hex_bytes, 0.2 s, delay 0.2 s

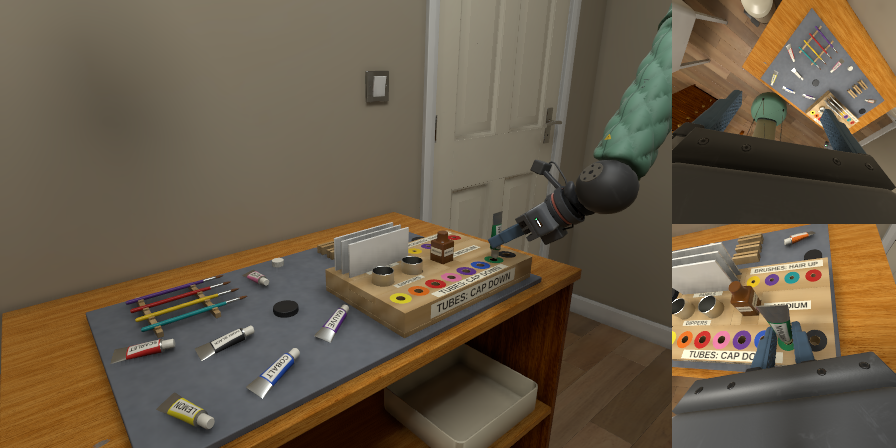R 312 300 796, -59 61 53, 67 1 74, 22. L -305 -221 534, 0 100 0, 45 0 89, 110. Camera 403, -1 31 95, 100 3 0

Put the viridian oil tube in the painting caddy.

7C1802832800800800D0C800800800800800800000
